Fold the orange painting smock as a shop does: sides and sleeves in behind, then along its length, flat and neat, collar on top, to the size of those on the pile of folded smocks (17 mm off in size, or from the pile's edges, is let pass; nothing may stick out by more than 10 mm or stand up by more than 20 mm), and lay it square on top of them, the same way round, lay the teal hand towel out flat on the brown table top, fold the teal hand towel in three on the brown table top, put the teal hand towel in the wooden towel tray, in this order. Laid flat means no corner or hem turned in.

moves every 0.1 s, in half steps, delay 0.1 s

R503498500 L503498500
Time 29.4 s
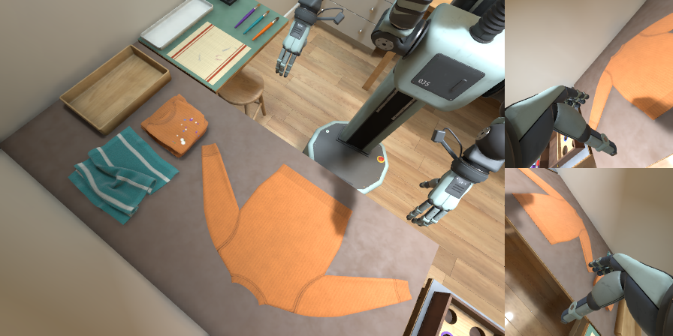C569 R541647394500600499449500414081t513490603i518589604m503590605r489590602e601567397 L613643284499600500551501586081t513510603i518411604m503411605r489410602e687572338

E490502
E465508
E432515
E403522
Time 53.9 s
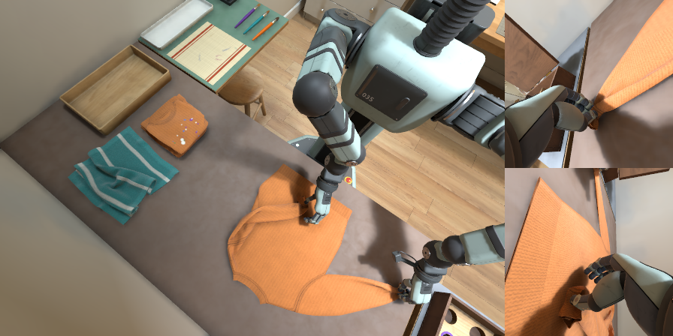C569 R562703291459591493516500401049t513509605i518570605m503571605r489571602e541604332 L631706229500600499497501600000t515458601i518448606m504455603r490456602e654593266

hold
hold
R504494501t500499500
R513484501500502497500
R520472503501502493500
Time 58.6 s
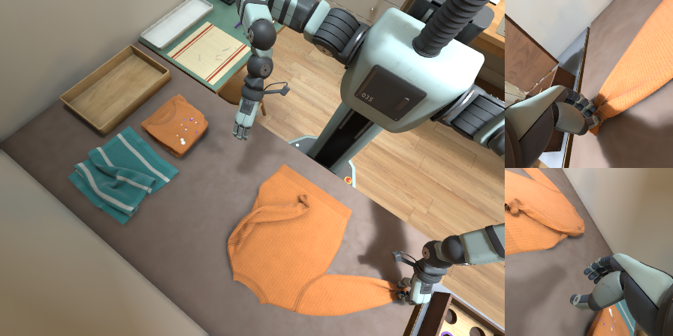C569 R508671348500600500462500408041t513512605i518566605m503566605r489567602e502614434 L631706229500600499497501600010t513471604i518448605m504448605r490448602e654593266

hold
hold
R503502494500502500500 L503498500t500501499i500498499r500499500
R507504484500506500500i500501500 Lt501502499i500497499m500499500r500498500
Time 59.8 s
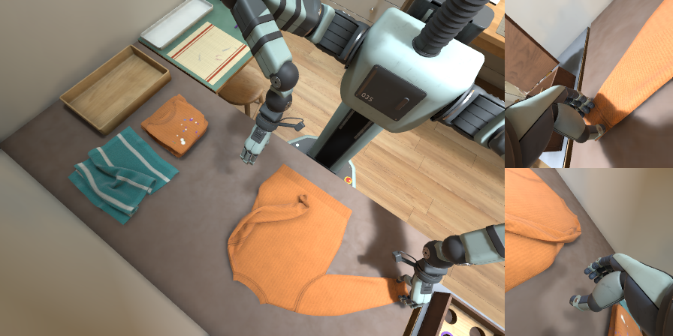C569 R517678327500600501440501420045t512511605i518567605m503568605r489568602e500591391 L631705229500600499497501600033t512483604i518437605m503438605r490437602e654592266

R564516459499530501500 L501492504
R567512462499528501500 L499488504
R568510463497528500500e612480391 L497482506
R568510463499528501500e623476408 L494474506
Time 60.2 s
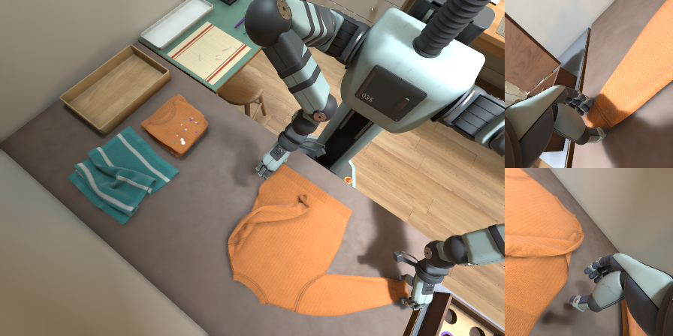C569 R532682316500600500423500436046t512510605i518568605m503569605r489568602e524584352 L631704229500600499497501600044t512489604i518433605m503433605r490433602e655590267

R568510463499528501500e605500427 L493466507
R568512463500528500500e578524439 L490460510
R565516466499528499500e568534449 L487456510
R562522469499526499500 L486456508
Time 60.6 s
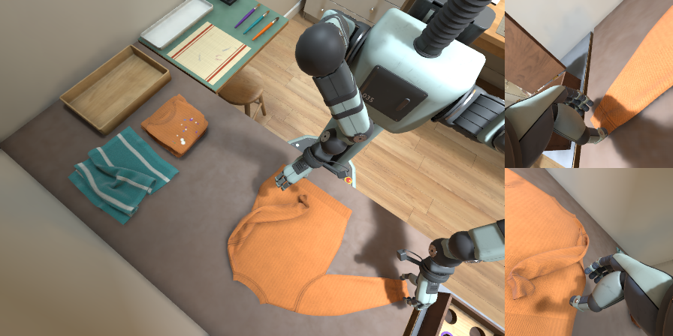C569 R545684308499600501413500452046t512510605i518568605m503569605r489568602e540585340 L630697230500600499497501600044t512489604i518433605m503433605r490432602e655586269

R555534476500524500500 L490458507
R547544485499522501500 L491460508
R535546493497516500500e533558470 L493466507
R523542500499510499500e507558479 L493472507
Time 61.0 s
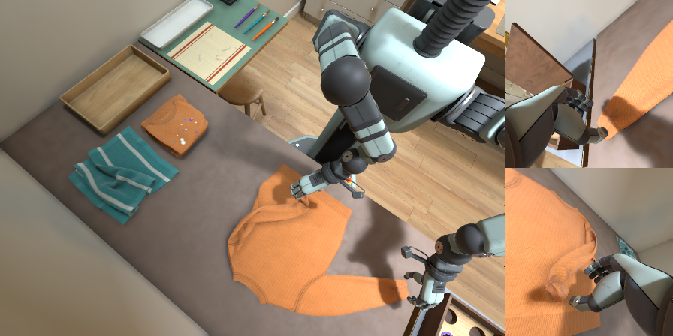C569 R558693301499600500404499471046t512510605i518568605m503569605r489568602e555597330 L627687232500600499497501600044t512489604i518433605m503433605r490432602e656578274

R514532503500506500500e500548486 L491478506
R508520503e500534492 L494486506
R506508503 L500492503
R501502504
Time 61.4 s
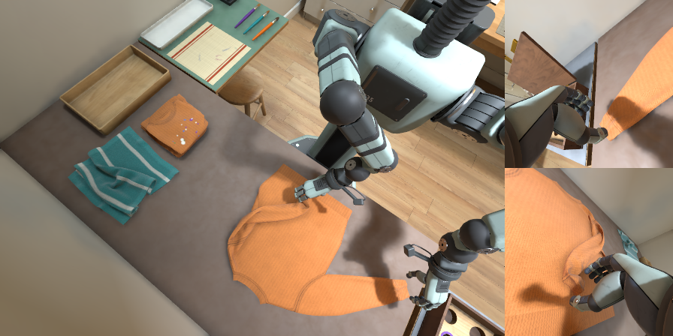C569 R561699301499600500403500474046t512510605i518568605m503569605r489568602e555605328 L626684232500600499497501600044t512489604i518433605m503433605r490432602e656576276

L500498503
hold
hold
hold
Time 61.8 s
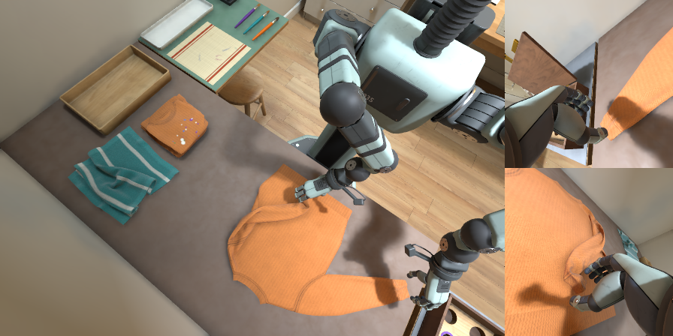C569 R561699301499600500403499474046t512510605i518568605m503569605r489568602e555605328 L626684232500600499497501600044t512489604i518433605m503433605r490432602e656576276

hold
R499498504
R497500503499502499500
R497500503
R499498504500500500500
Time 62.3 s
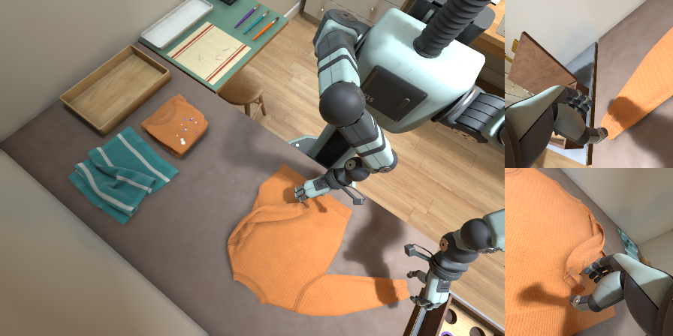C569 R561699301500600500403500475046t512510605i518568605m503569605r489568602e555605328 L626684232500600499497501600044t512489604i518433605m503433605r490432602e656576276

R500498503
R501502501500498500500
R500508503500496500500
R500512503500490500500
